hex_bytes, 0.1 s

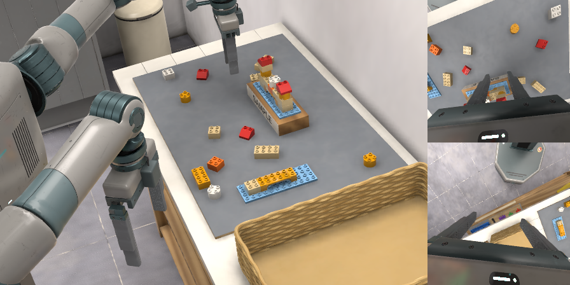R -234 892 915, 0 100 0, 27 0 96, 128. L -81 1042 1694, 0 100 -1, -19 1 98, 50. Base. Camera 1931, -8 61 79, 99 13 0

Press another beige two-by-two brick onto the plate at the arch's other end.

8008008008008008000007478D785F80480B81F9B0800800800
